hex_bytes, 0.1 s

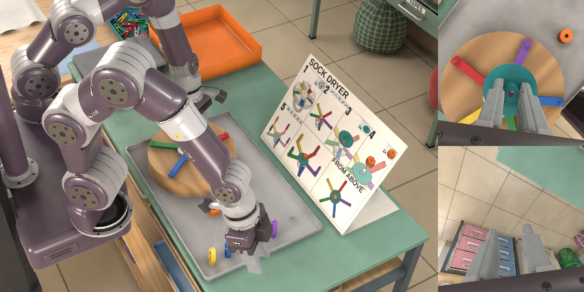R 88 1097 779, 27 96 -8, 38 -3 93, 33. L -39 1239 1292, 19 97 -12, -53 0 -85, 22. Base. Camera 2247, 1 71 71, 100 -1 0

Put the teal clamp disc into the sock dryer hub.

800800800800800800A6D7887EA829800800800DD4800800800
